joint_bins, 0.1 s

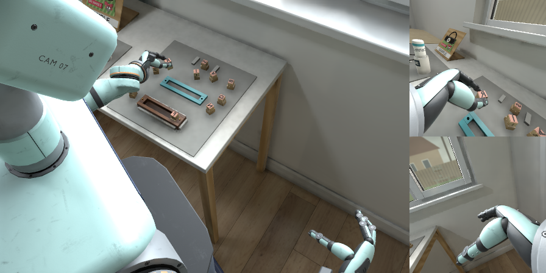R joints -10 55 -16 124 60 -16 63, 387 -210 164, 24 87 -43, 97 -23 6, 81, tips 13 -10 103, 18 89 104, 3 90 105. L joints -21 25 6 116 -6 -54 140, 372 465 74, 82 -8 -56, -7 -100 5, 5, tips 13 -26 105, 14 -51 105, 6 -37 56. Torso joints 289. Base. Camera 85 -278 832, 26 49 -84, 84 -54 -6

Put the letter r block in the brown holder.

128 128 128 128 128 128 128 255 128 128 128 128 128 128 128 128 128 118 153 120 127 135 162 119 0 128 128 128 128 128 128 128 128 127 128 128 128 128
